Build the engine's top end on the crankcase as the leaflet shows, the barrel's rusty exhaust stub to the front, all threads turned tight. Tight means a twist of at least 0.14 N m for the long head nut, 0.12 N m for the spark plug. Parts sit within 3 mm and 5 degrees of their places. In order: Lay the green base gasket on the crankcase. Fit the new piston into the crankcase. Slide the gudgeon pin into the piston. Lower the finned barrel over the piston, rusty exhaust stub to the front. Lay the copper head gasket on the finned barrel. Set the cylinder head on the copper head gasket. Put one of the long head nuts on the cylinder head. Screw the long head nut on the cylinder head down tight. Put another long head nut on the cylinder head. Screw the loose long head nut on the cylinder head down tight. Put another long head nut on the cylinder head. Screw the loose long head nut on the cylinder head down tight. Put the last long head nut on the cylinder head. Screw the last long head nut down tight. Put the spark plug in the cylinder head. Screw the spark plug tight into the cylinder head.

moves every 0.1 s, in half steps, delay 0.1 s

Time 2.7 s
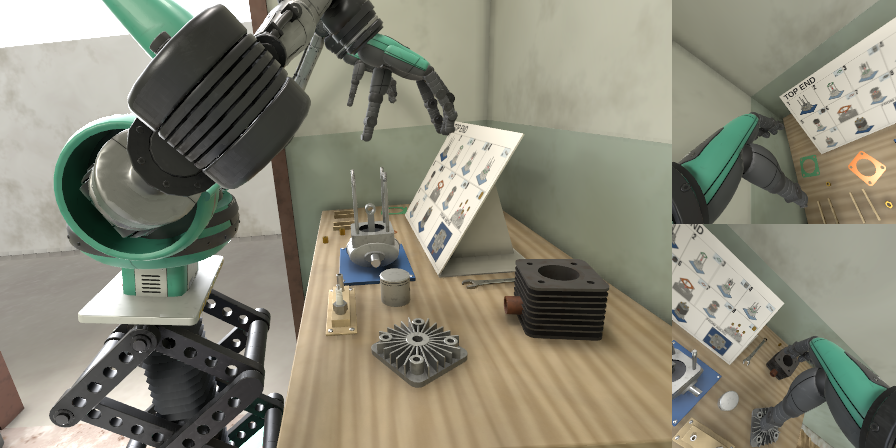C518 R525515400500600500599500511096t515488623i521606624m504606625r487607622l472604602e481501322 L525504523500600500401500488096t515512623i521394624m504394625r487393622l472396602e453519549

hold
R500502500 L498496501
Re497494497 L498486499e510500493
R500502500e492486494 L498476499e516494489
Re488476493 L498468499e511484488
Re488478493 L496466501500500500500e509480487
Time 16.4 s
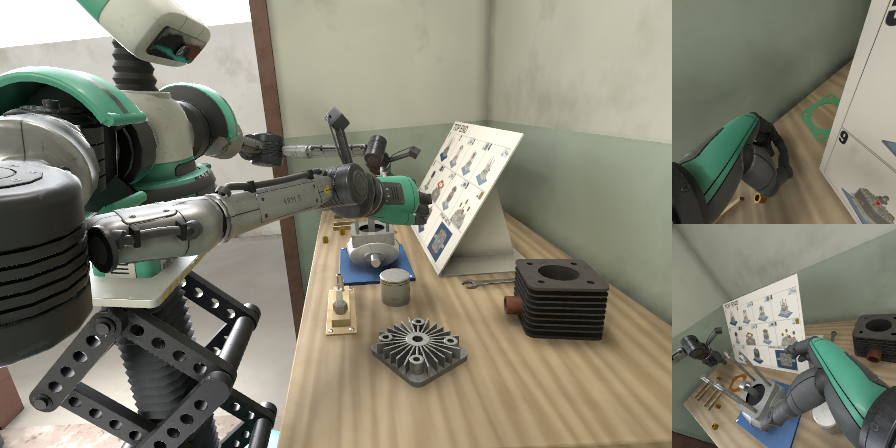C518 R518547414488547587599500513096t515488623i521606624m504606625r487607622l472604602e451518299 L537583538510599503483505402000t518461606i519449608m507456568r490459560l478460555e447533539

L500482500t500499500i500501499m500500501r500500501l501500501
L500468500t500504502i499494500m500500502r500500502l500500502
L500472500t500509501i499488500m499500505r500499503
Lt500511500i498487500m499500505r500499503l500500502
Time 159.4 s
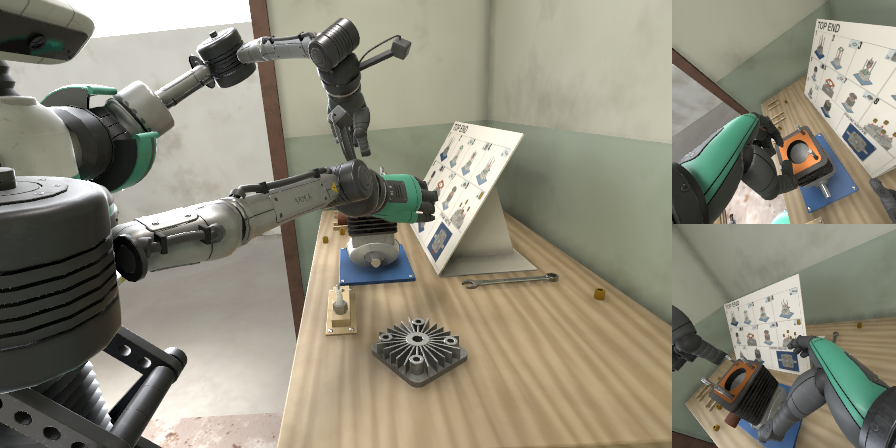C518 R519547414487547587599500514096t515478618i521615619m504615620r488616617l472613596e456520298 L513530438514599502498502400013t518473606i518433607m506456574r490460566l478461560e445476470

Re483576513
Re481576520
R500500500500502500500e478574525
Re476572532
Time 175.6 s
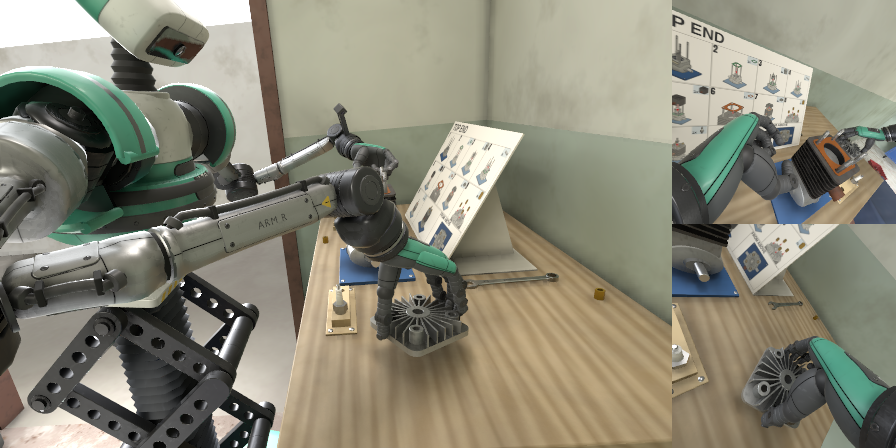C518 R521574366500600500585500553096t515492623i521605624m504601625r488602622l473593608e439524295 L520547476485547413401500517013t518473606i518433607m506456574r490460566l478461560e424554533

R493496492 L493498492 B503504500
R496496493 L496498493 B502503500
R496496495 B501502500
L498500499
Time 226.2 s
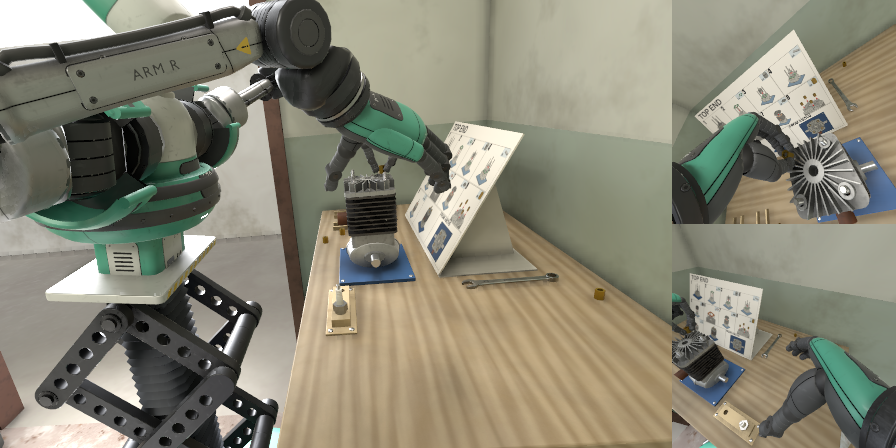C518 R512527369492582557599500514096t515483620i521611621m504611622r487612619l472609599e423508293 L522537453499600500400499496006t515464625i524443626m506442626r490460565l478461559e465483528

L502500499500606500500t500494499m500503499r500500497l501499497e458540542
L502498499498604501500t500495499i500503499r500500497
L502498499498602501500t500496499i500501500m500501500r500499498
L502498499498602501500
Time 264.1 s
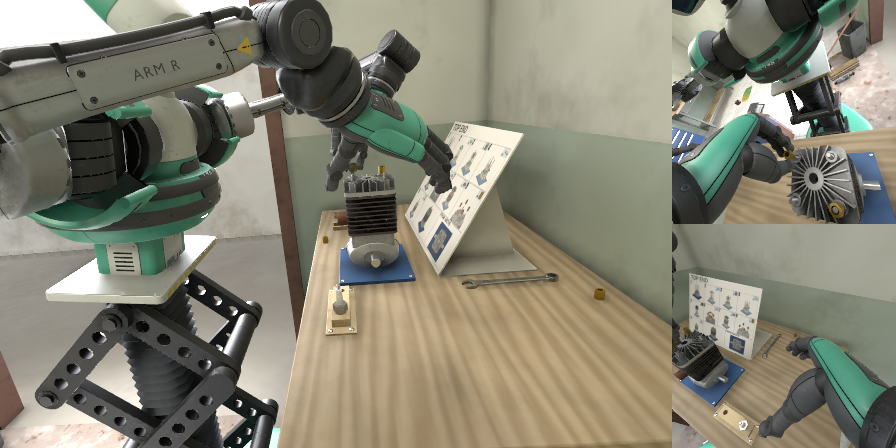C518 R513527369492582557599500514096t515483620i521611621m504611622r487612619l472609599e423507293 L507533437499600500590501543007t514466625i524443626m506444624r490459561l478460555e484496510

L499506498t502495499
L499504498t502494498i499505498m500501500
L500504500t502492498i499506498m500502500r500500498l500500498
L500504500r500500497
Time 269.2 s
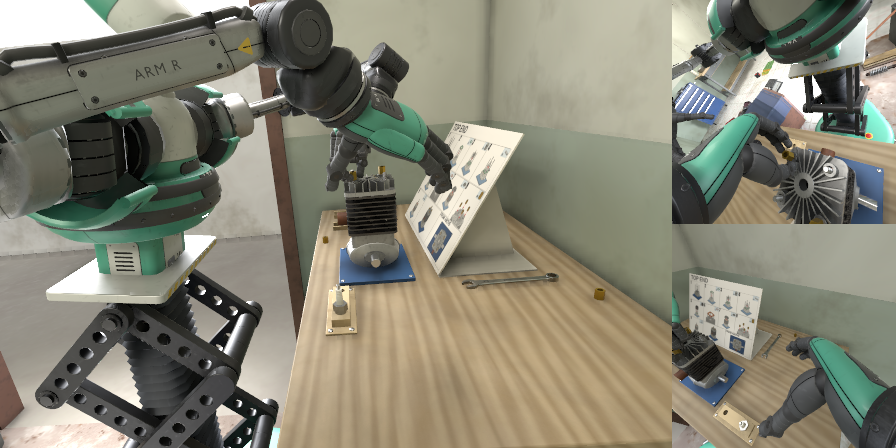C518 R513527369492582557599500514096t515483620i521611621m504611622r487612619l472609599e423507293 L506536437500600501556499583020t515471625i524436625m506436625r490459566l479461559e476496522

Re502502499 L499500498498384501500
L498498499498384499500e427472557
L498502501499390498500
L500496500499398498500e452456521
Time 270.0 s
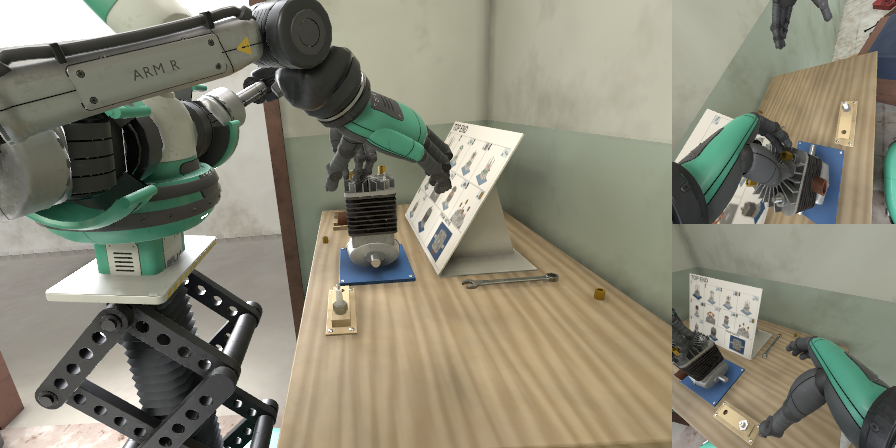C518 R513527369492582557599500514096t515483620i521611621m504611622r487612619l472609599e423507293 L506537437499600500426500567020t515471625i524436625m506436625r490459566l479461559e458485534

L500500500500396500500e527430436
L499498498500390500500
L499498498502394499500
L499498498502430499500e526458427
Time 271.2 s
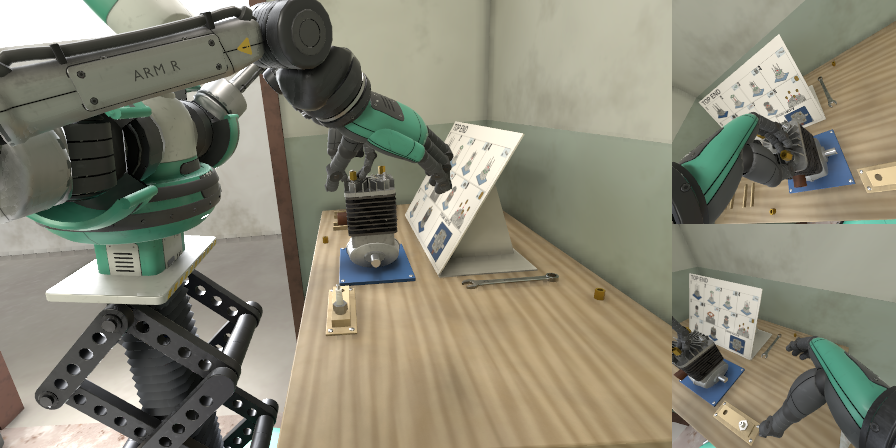C518 R513527369492582557599500514096t515483620i521611621m504611622r487612619l472609599e423508293 L506537437500600500403500476020t515471625i524436625m506436625r490459566l479461559e466466513

L499494504t500494500i500505500m500505500
L501496502500508500500t500496498m500502499
L500500500500546500500t501487496i499506498m500506498r500500498l500500498
L500500500500588500500t502485495i498507497m500506497r500500497e470554580
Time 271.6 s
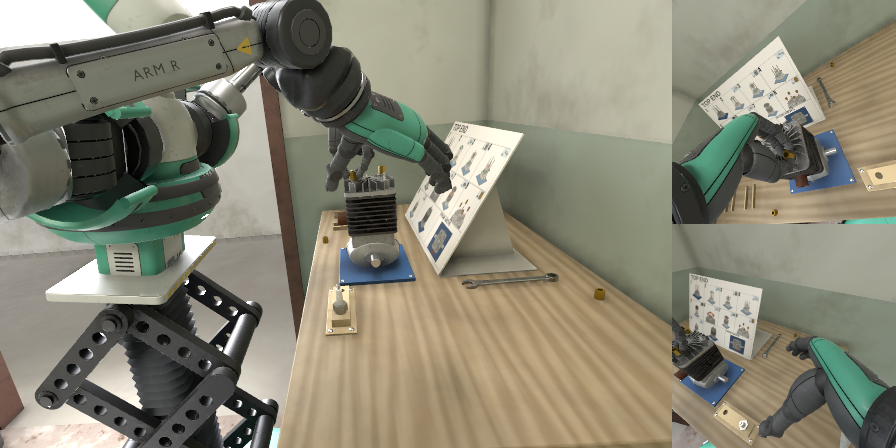C518 R513527369492582557599500514096t515483620i521611621m504611622r487612619l472609599e423508293 L506536437500600500401500489007t515464624i524442625m506442625r490459565l479461559e465468517

L501500502500606500500t502483494i498507497m500507497l501500497
L502500499500606500500r500500497
L501500498500602500500m499508497r500500497l501499498e474558554
L501500498498600501500l500500498
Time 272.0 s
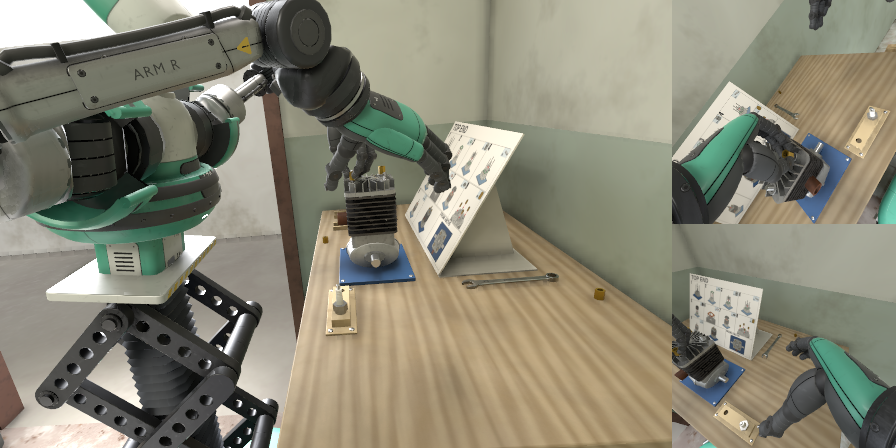C518 R513527369492582557599500514096t515483620i521611621m504611622r487612619l472609599e423508293 L506536438500600501420499560005t516463624i523443624m506443625r490459562l479461556e458482532

L501500498498598501500i499506498m500507497r500500497l500500498
L503500495498600501500t500486495l500500498e531568505
L501500496498602501500i500505499m500505498r500499497l500499498
L501500496499608502500t499486495i500504499m500504498l500499498
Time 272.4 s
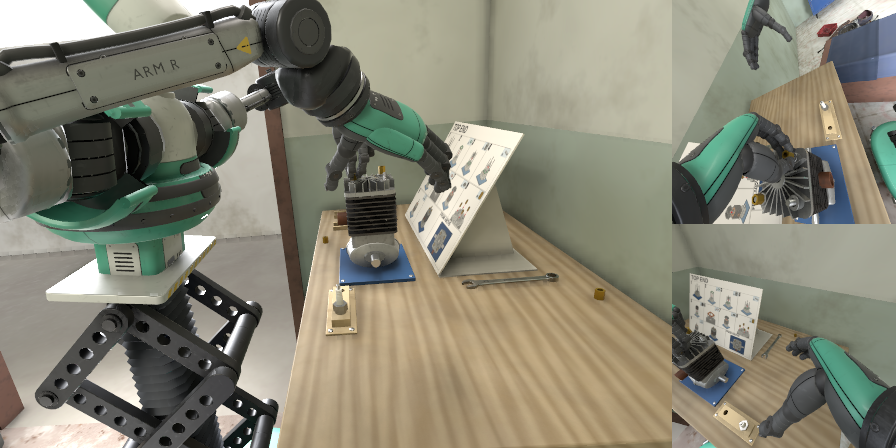C518 R513527369492582557599500514096t515483620i521611621m504611622r487612619l472609599e423507293 L506536438500600500479500598004t516463624i523443625m506444624r490459559l479460553e463494534

L500500494501614502500t499487496r500499498
L500500494501618502500t498489497i499503499m500503499l500499499
L498500494499618502500t498491497i499502499m500502499r499499499l500499499e571510424
L498500494499618502500t498492497m500501499r499499499
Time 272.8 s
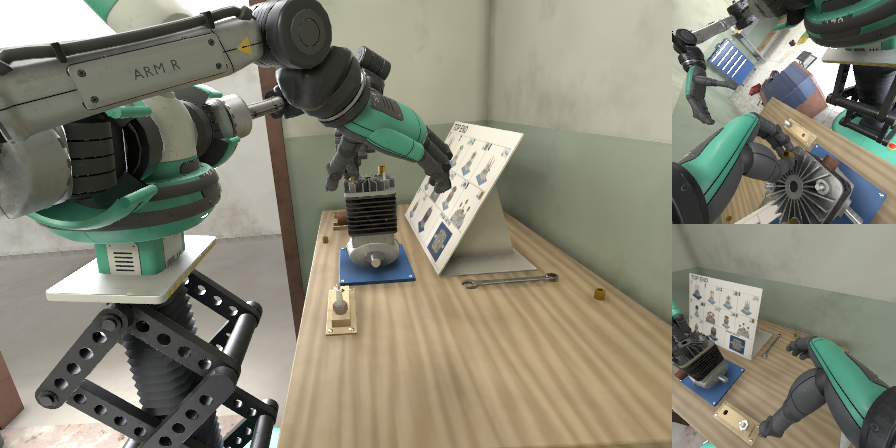C518 R513527369492582557599500514096t515483620i521611621m504611622r487612619l472609599e423507293 L507536438500600500549500587005t516463624i524443625m506444624r490458557l478459552e473498526

L498500494500618500500t498494498i499501500e560494409
L496500495502618499500t497495498m500501500
L496500495502596501500t498495499m500501500e536492425
L496500495502516501500t500499500i500501500m500501500
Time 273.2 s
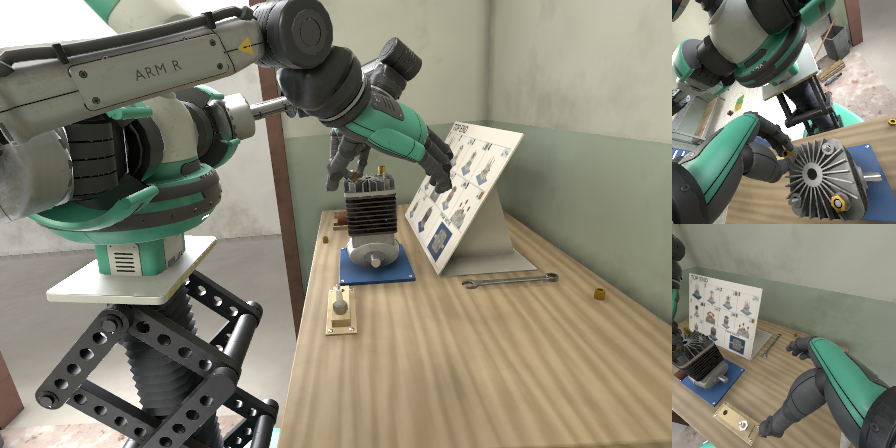C518 R513527369492582557599500514096t515483620i521611621m504611622r487612619l472609599e423508293 L507536437500600499597500523006t515464624i523442625m506443624r490458556l478458551e485498509

L497500497502434501500t501500500i500500499m500499500e478498544
L496500499502392501500t501501500i500500499m500498500
L496498501501384502500t500501499i500499499m500497500e444492586
L496498501500384500500t501501499i500498500m500497500
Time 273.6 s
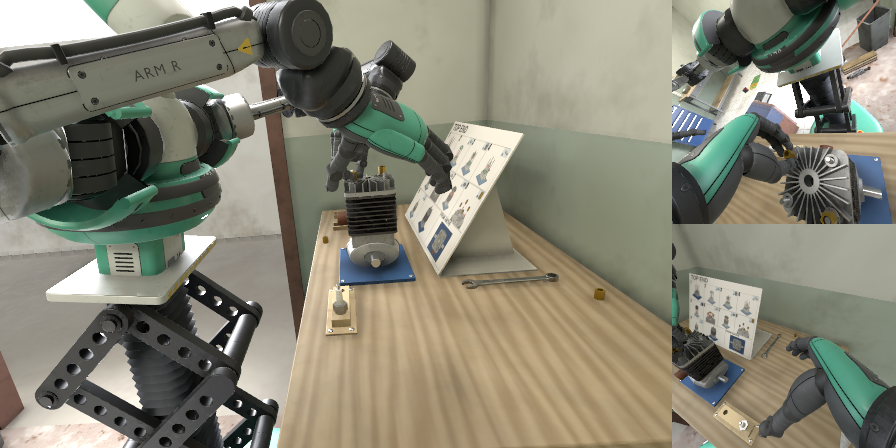C518 R513527369492582557599500514096t515483620i521611621m504611622r487612619l472609599e423508293 L507537437500600500570500571010t515467625i524441625m506442624r490458556l478458551e479497518

L496498501500384500500t501503499i500496500m500496500
L496498499500384500500i500498500e430482565
L496498499500386500500r500500501
L498498499498392501500i500499500m500498500r500502503l500500503e441462534
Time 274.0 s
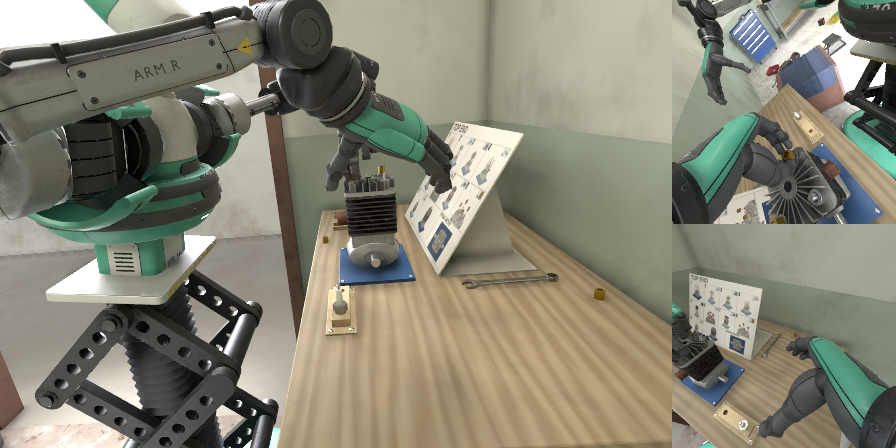C518 R513527369492582557599500514096t515483620i521611621m504611622r487612619l472609599e423508293 L507536437500600500505500600016t516469624i524438625m506438624r490458556l478458551e468495530

L498500499498400501500t499501501m500498501r500502506l500501503
L498498501500404500500i500498501r500501504l501502506
L498498501502404499500e486452489
L500498500500400500500t500496500i500503500m500504500r500500505l501501505
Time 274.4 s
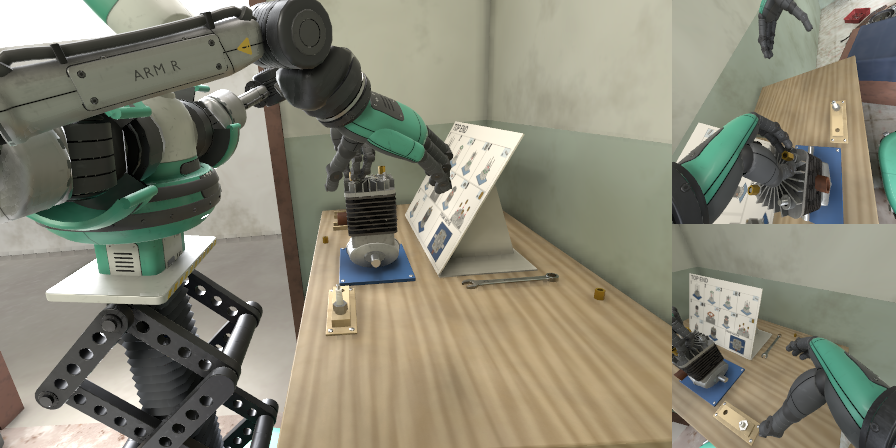C518 R513527369492582557599500514096t515483620i521611621m504611622r487612619l472609599e423508293 L506536437499600500438500578019t515470625i524436625m506436625r490460561l479460556e459488535

L499498498500398500500t500494500i500506500m500505500
L500500500502394499500t500494500i500506500m500505500e532434434
L500500500502390499500t500495498i499502499m500502499
L500498500502406499500t501486495i499506497m500506497r500500498l500500498e535440414
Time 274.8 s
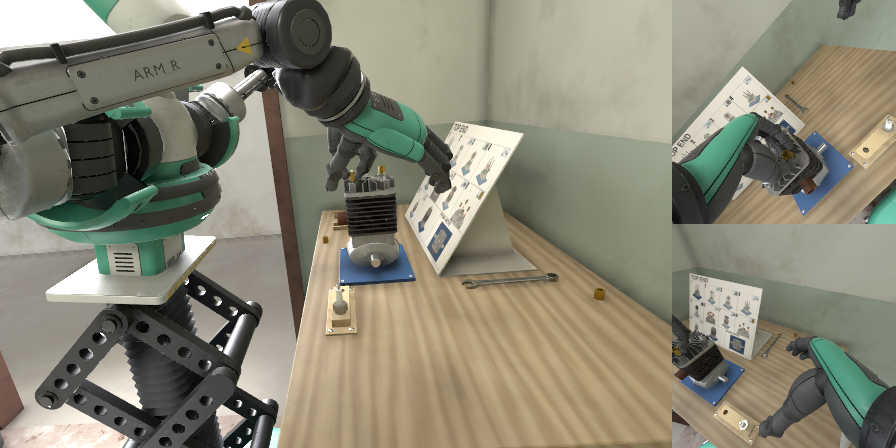C518 R513527369492582557599500514096t515483620i521611621m504611622r487612619l472609599e423508293 L506536437499600499400499505009t515465625i524442625m506441625r490460566l479461560e464472522

L499498498502486499500t501486495m500506497r500500497
L500498500502566499500t502482493i499507497m500509496r500500497l501500497e477536555
L501500502500604500500t504475489i498509497m499513494r500500497
L501500502500606500500i498508497r500500497l501499497
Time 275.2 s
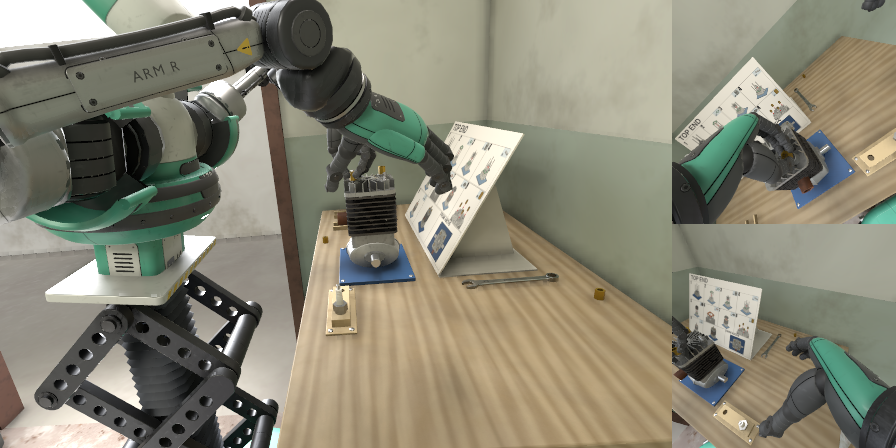C518 R513527369492582557599500514096t515483620i521611621m504611622r487612619l472609599e423508293 L506536437500600500402500520004t516463623i523445623m506442625r490460563l479461557e463473523

L502500499500602500500t501476490r500500497
L504500499500600500500t499479491m500511495r500500497l500500498e486548531
L504500499500600500500t498480492m500509495r500499497l500500498e505550517
L504500499499600502500t497482493i499506498m500508496l500500498e532566501
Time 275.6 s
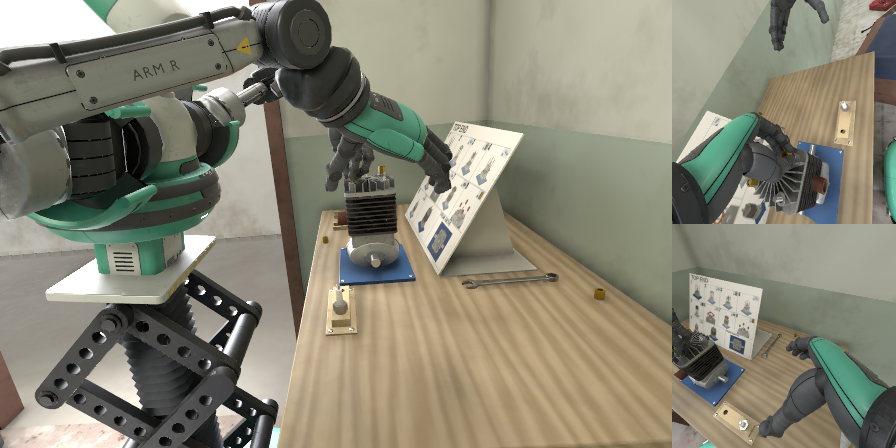C518 R512527369492582557599500514096t515483620i521611621m504611622r487612619l472609599e423508293 L506536437500600501448500585003t518462623i523445624m505444624r490460559l479460554e459488535

L504500499499602502500t496485494i499505499m500507497r500499498l500499498
L503500497499610502500t496486494i499504498m501506497r500499498l500499498
L503500495498616501500t495487495i499504498m501505497
L503500495499618502500t495488496r500499499l500499499e572520435
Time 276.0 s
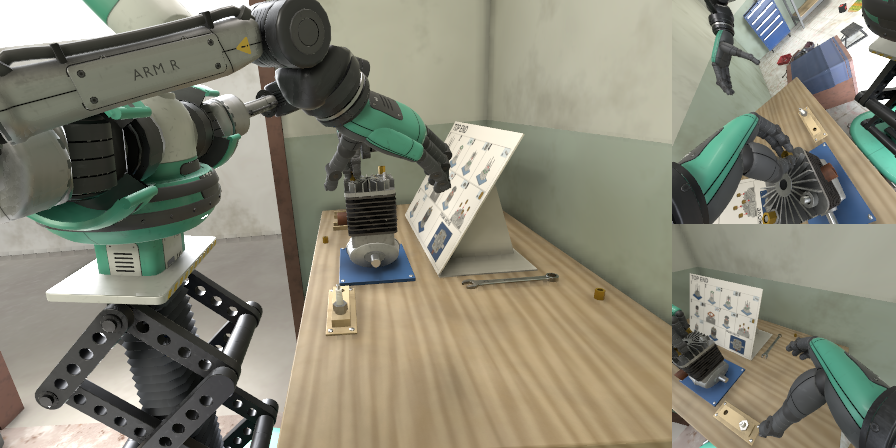C518 R512527369492582557599500514096t515483620i521611621m504611622r487612619l472609599e423508293 L506536438501600500522499598004t518463624i523444624m506443624r490458556l478459552e470497529

L503500495499618502500t495486495r499498499
L500500494499618502500t496484494i499505499m500507497e567506415
L500500494499618502500t496484494e559492409
L500500494501618502500
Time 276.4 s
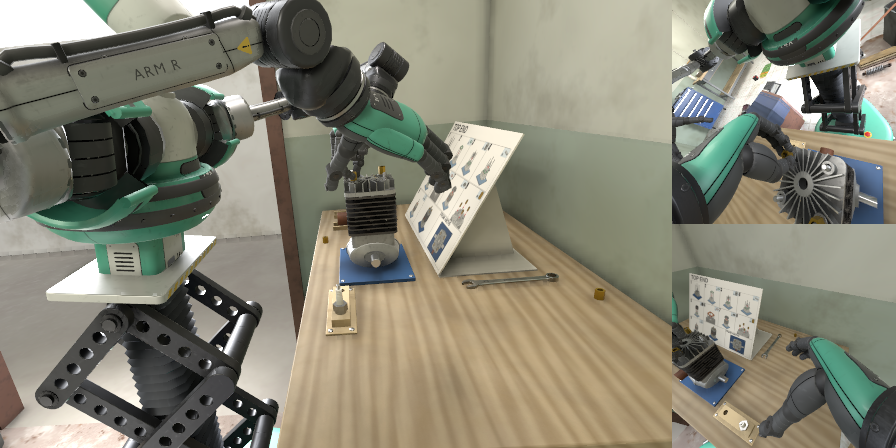C518 R513527369492582557599500514096t515483620i521611621m504611622r487612619l472609599e423508293 L506536438501600499581500558004t517463624i523444624m507442624r490457556l478458551e480499518

L498500492501604502500t497490497i500504499m499505498e540496417
L498500492501562502500t499498499i500501499m500502499e521494450
Lt500501500i500499500m500499500e508498479
Lt500501500i499499500
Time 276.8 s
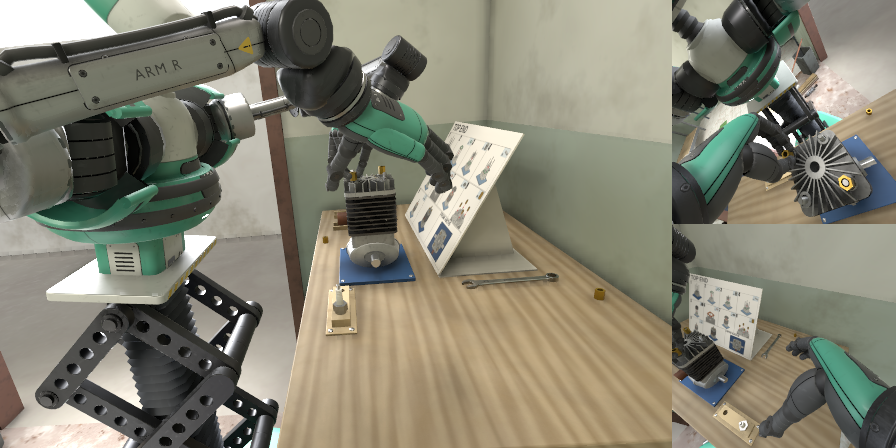C518 R513527369492582557599500514096t515483620i521611621m504611622r487612619l472609599e423507293 L507536437500600499600500504007t518464624i524443625m507442625r489457556l478458551e487497503

L497500497501502502500t499502500i499498500m500498500
Lt499502500i500498500m500497500
Lt499503500i500497500m500496500
hold
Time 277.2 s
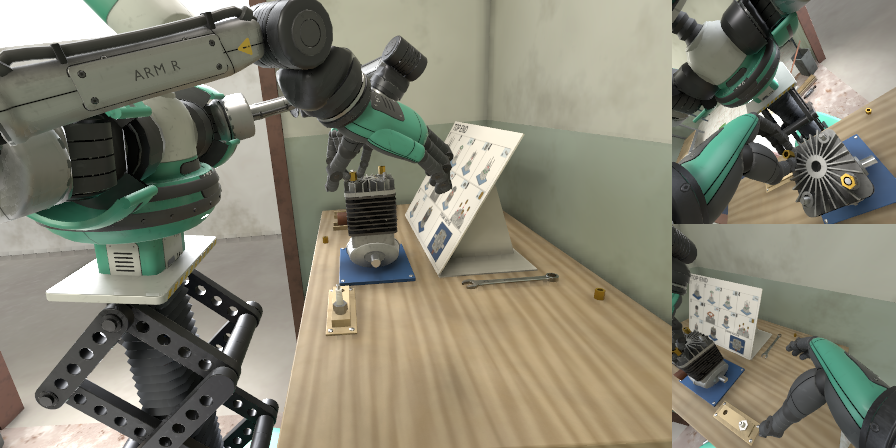C518 R513527369492582557599500514096t515483620i521611621m504611622r487612619l472609599e423508293 L506537437500600499600500503012t518467624i523440625m507439625r489457556l478458551e488498502

Li500499500m500499500
Lt499501500r500501502l500501501
Lt498501500i500499500m500499500r500502504l501502503
Li500498500r500501504l501502503
Lt499502500r500501504l501501505
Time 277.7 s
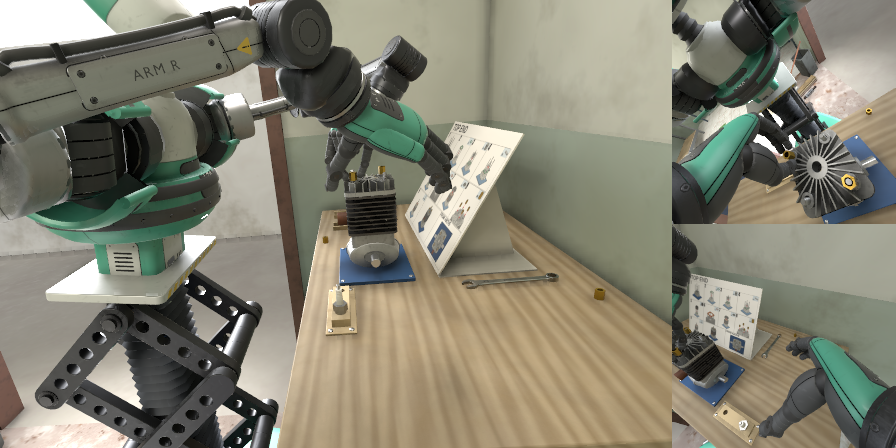C518 R513527369492582557599500514096t515483620i521611621m504611622r487612619l472609599e423508293 L506537437499600499600501503016t517469624i523439625m507437625r490458558l478459552e488498502

Lt499501500r500500504
Lt499501500i501499501m500499501l500500504
Lr500500502l500500502
Lr500500502l500500502
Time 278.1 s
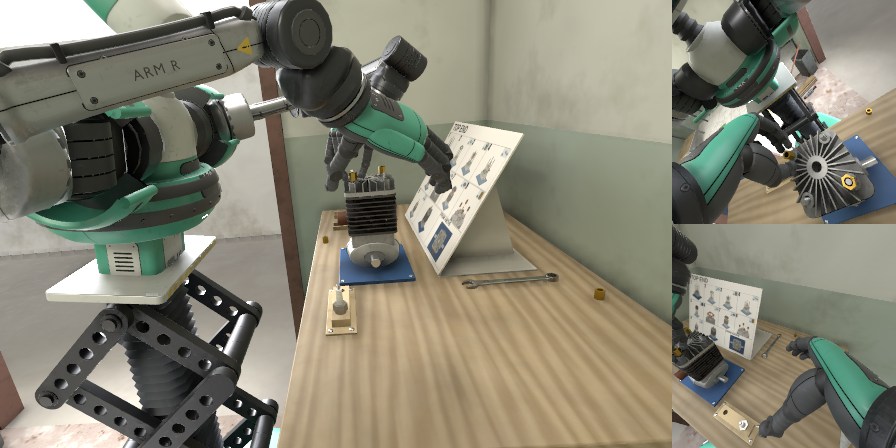C518 R513527369492582557599500514096t515483620i521611621m504611622r487612619l472609599e423508293 L506536437499600500600501503019t515470624i524436625m507436625r490458563l478461558e488498502

L500498500500486500500
L500500500500444500500l501500501
L500500500500406500500r500501501e467500570
L499500502500388500500
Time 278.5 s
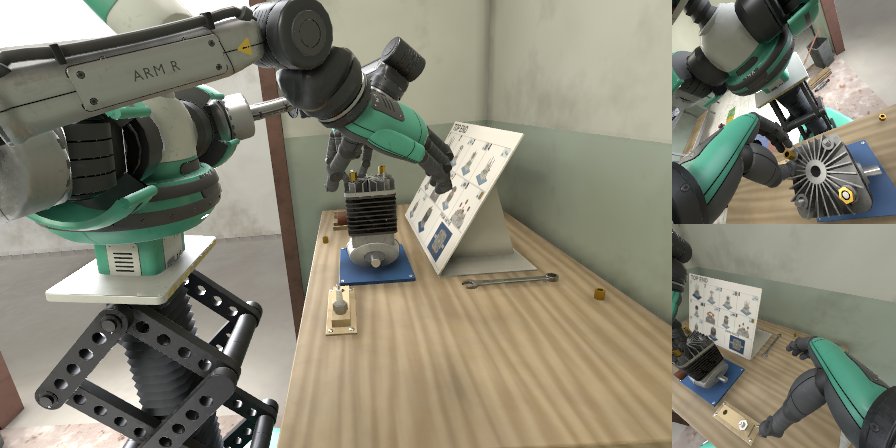C518 R513527369492582557599500514096t515483620i521611621m504611622r487612619l472609599e423508293 L506537437500600500592500538019t515470624i524436626m507435626r490459565l479461560e485498509

L499498502500384500500e440492591
L498496501500384500500r500501501
L498498501499384498500e430484579
L498500501499382498500
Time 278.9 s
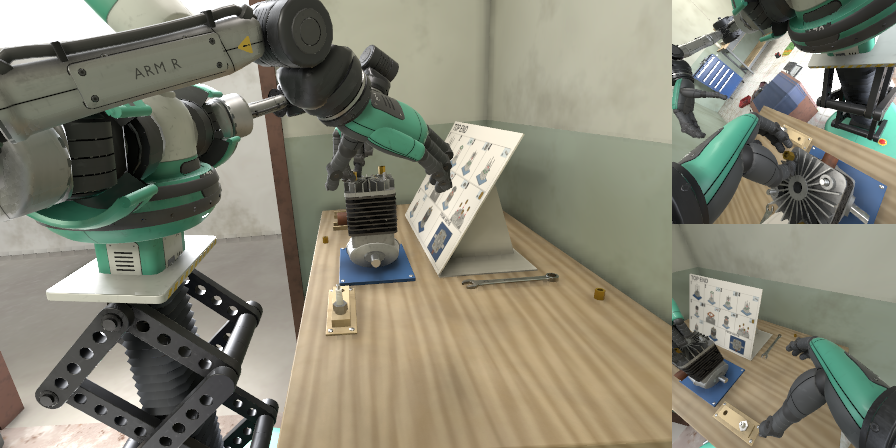C518 R513527369492582557599500514096t515483620i521611621m504611622r487612619l472609599e423507293 L506537437499600501544499590019t515470624i524436626m507435626r490460566l479461560e476497523

L500498500498384499500
L499496498498394499500e441466539
L498498499498400499500
L498498499499404498500
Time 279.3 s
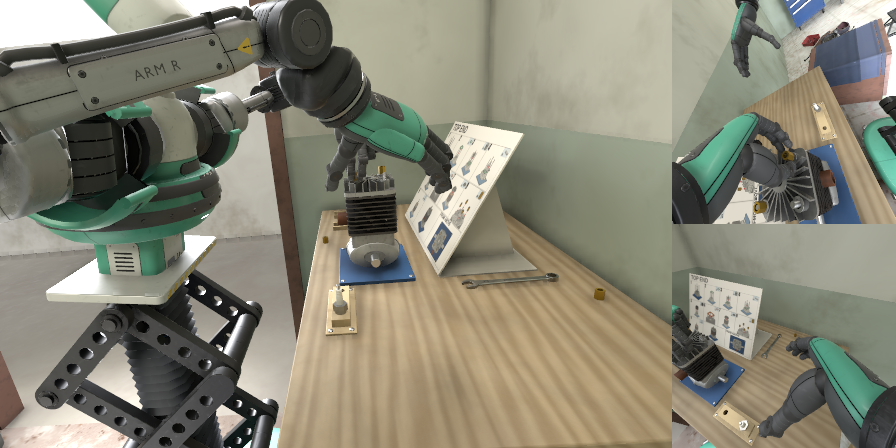C518 R513527369492582557599500514096t515483620i521611621m504611622r487612619l472609599e423508293 L506536437500600500458500591019t515470624i524436626m507435626r490460566l479461560e460490535

L500498500500404500500e488454489
L500498500500400500500
L500498500500394500500
L500498500500390500500t500496500i500506500m500505500e534430431
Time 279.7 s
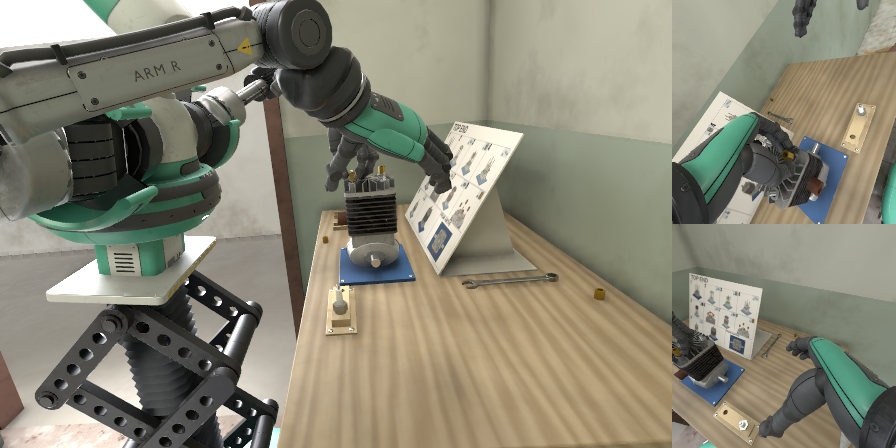C518 R513527369492582557599500514096t515483620i521611621m504611622r487612619l472609599e423508293 L506536437499600500409499540019t515470624i524436626m507435626r490460566l479461560e461480530

L500498500500386500500m500506500
L500498500502384499500t500496500m500506499
L499498498502384499500m500501499e545446384
L499498498502418499500t500494498i499504498m499503498r500500499l500500499
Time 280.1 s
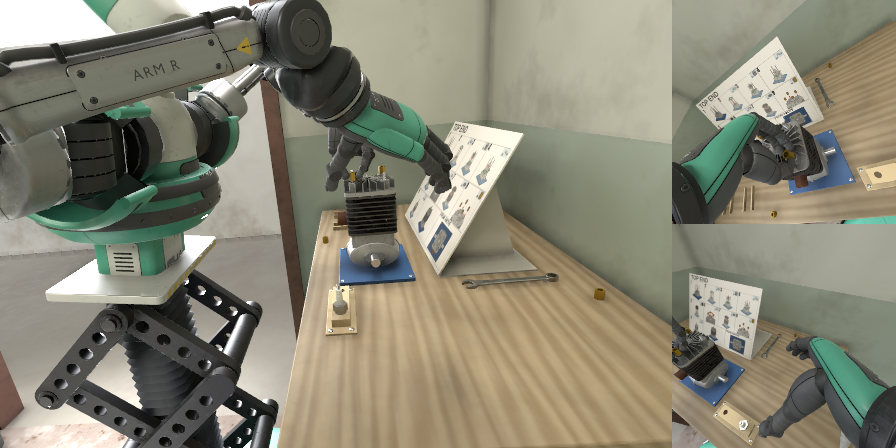C518 R513527369492582557599500514096t515483620i521611621m504611622r487612619l472609599e423508293 L506536437500600498408499460010t515466624i524442626m507441625r490460566l479461560e469467510

L498500499502504501500t501485495i498509497m499507497r500500497l500500497
L498502501502578501500t502481493i498510496m499510496e476530572
L499500504501610502500t503482493m500511495r500500497l501500497
L499500502500614500500t501485495i499506498m500508497r500500497e456564603
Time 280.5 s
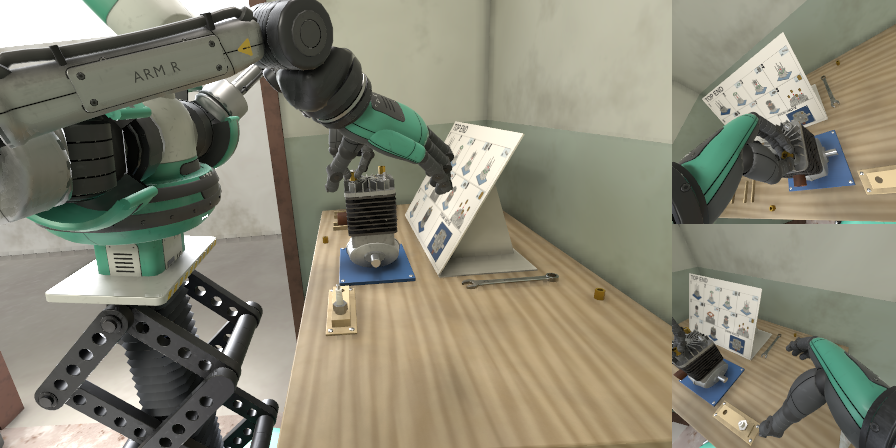C518 R513527369492582557599500514096t515483620i521611621m504611622r487612619l472609599e423508293 L506536437500600500402500483004t516463623i523446624m506443624r490460563l479461557e468468513

L500500500500614500500t500484494m500508497l501499498
L500500500500610500500t499482493i498508497m499509496r500500497l500499498
L500500500498604501500t499484494i498507497m499508496l500500498e474558547
L502502499498600501500t499487495i499505498m500507497r500499497l500500498
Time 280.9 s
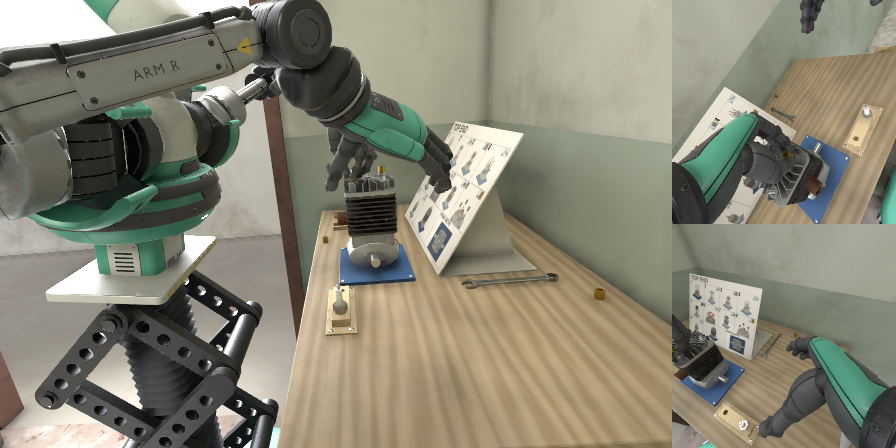C518 R513527369492582557599500514096t515483620i521611621m504611622r487612619l472609599e423508293 L506536437500600500425499566004t517463623i523446625m505443624r490460560l479460554e459485533

L502502499498598501500t498488496m500506497l500499498
L501500498498600501500t498489496i499504499r500499498l500499498
L501502498499604502500t498489496m500505498r500499498
L501502498501610502500l500499499
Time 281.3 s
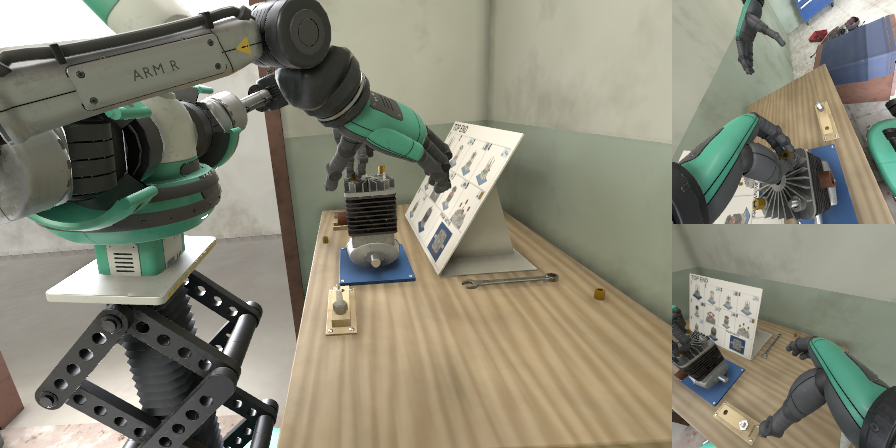C518 R512527369492582557599500514096t515483620i521611621m504611622r487612619l472609599e423508293 L506536437500600500478500598004t516464624i523446625m505443624r490459557l478459552e461491534

L501500498501616502500t498490496r500499499e567520446
L501502498499618502500i499503498r500498499
L501500496499618502500t497490496e572512420
L501500496501616502500t497488496i499504498
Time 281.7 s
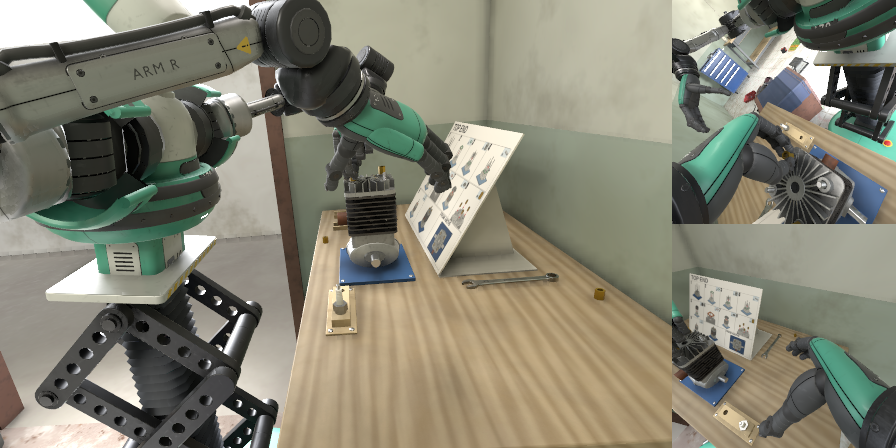C518 R513527369492582557599500514096t515483620i521611621m504611622r487612619l472609599e423507293 L506536438500600499556500583005t516464623i523445624m506443624r490458556l478458551e474496525

L501500496501616502500t497485495i499506498m500507497e560502407
L500500494501618502500t498482493i499508497m500508496
L498500494502594501500t499491497i499504499m500504498e533494428
L498500494502548501500t500501500i499500500m499500500
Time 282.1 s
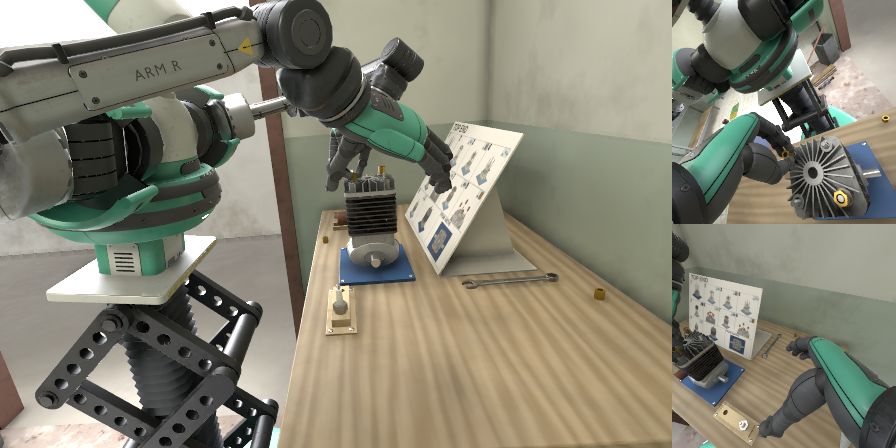C518 R513527369492582557599500514096t515483620i521611621m504611622r487612619l472609599e423508293 L507537437500600499599501515004t517463623i524445624m506443624r490457556l478458551e486497507

L496500495502514499500t500502500i499499500m500499500
L497500497t499502500i500499500m500498500
Lt499502500i500498500m500497500
Lt499502500i500498500m500497500
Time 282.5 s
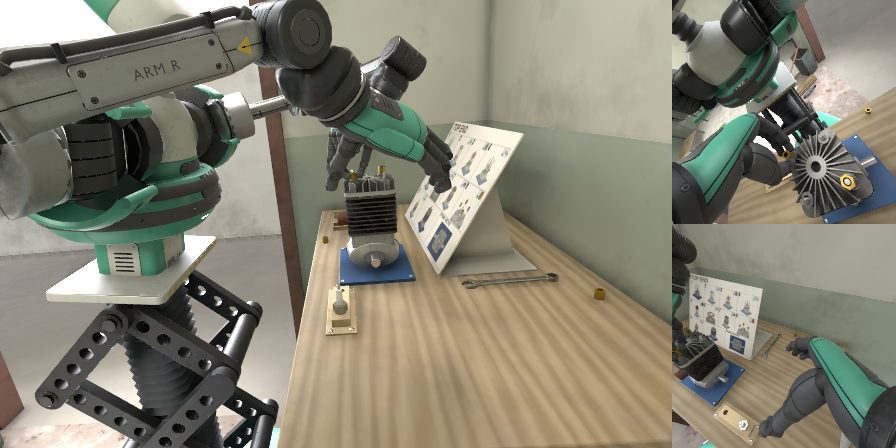C518 R513527369492582557599500514096t515483620i521611621m504611622r487612619l472609599e423508293 L506537437500600499600500503009t517466624i524443625m506441624r490457556l478458551e487497502

Lt500503500i500497499
Lt500502500
Lt500499500m500499500
Lt500499500i500498500m500498500r500501502l500501501
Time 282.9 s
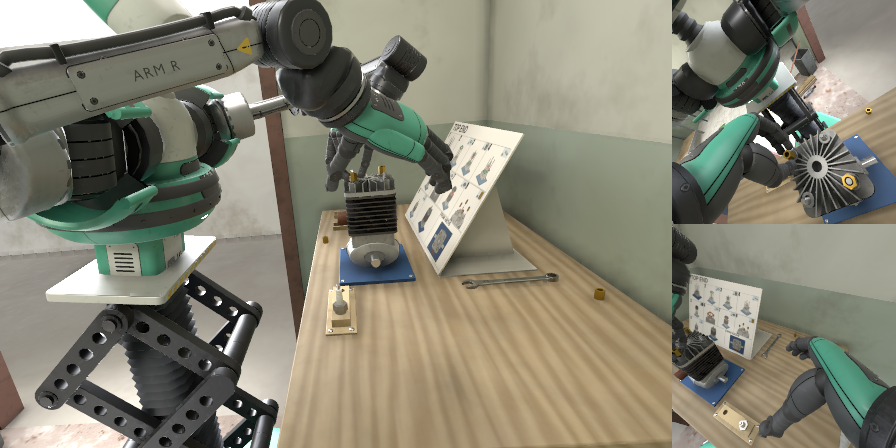C518 R513527369492582557599500514096t515483620i521611621m504611622r487612619l472609599e423508293 L506536437500600500600500503014t516468624i524439624m506439624r490457556l478458551e487497502

Lt499501500i500497501r500502504l501502503
Lm500498501r500501503l501502506
Lt499502501i500498501r500501506l500500504
Ll500501502
Lr500501504l500500502
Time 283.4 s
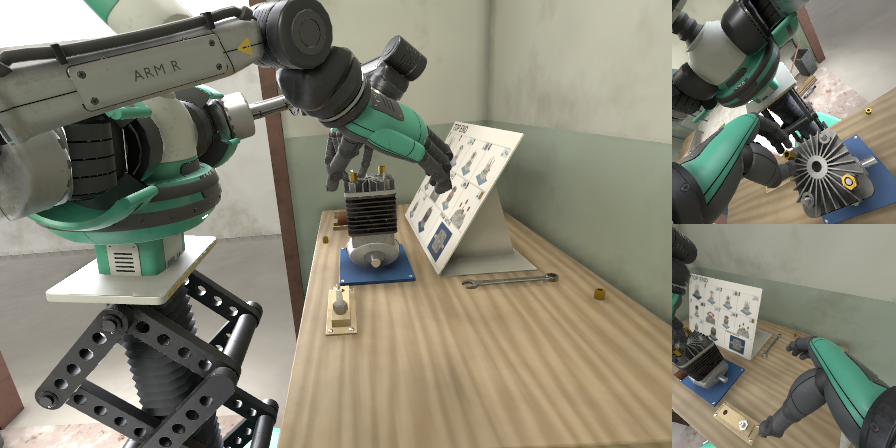C518 R513527369492582557599500514096t515483620i521611621m504611622r487612619l472609599e423508293 L506537437500600500600500503018t516470624i524436625m506436625r490459562l478460556e487497502

hold
Lr500500502
L500500500500476500500l500500501
L500500500500430500500
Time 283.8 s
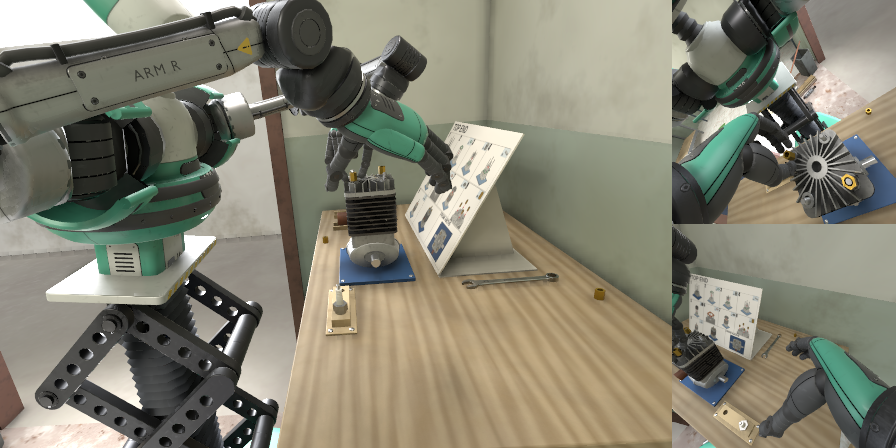C518 R513527369492582557599500514096t515483620i521611621m504611622r487612619l472609599e423508293 L506537437500600500600500504019t515470625i524436625m506436625r490460565l478460558e487497502

L499500502500398500500e464504575
L499500502500386500500l501500501e447494589
L499498502500384500500
L498496501500382500500e432490585
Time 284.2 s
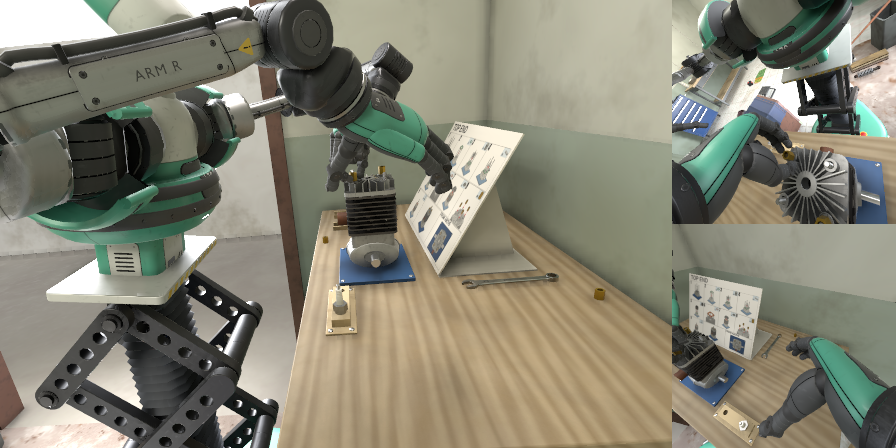C518 R513527369492582557599500514096t515483620i521611621m504611622r487612619l472609599e423508293 L506537437500600501572500569019t515470625i524436625m506436625r490460566l479460559e481497515

L498500501498382501500l500501501
L500498500498384499500e426482566
L500498500499388498500
L498498501499396498500e446462529
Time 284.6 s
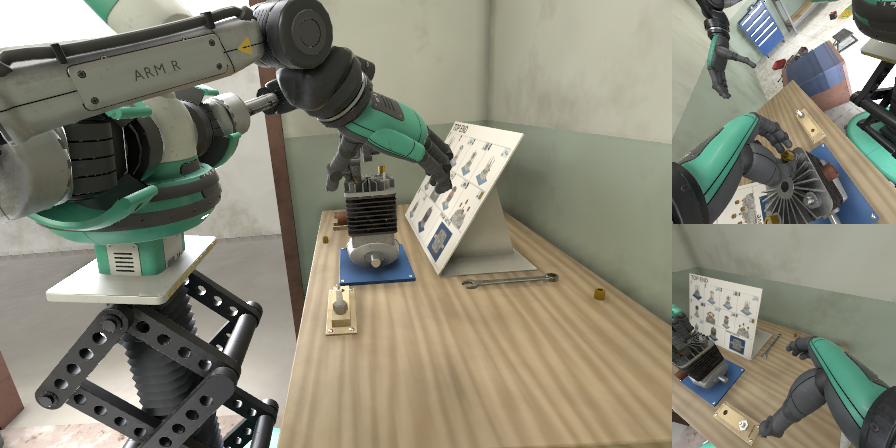C518 R513527369492582557599500514096t515483620i521611621m504611622r487612619l472609599e423507293 L506537437499600501487499599019t515470625i524436625m506436625r490460566l479461560e464493533

L498498499499402498500
L499496498499404498500
L500498500499402498500e491450484
L500498500500400500500
